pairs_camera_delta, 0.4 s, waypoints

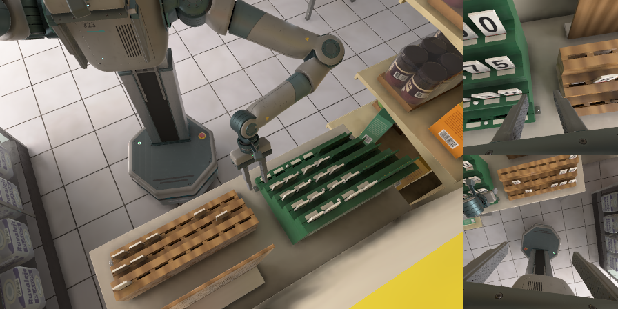R -260 -215 659, -2 43 90, -99 12 -7, 128. L 90 99 1051, 20 73 65, -88 43 -21, 51. Base. Camera 1150, 1 -43 -90

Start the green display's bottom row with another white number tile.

R: position x=+0 y=+0 z=+0 rotation rx=+0.0 ry=+0.1 rz=+0.0 | L: position x=-155 y=+55 z=+2 rotation rx=-0.1 ry=+0.0 rz=+0.0 | base forward=+0 left=+0 turn_left=+0.0
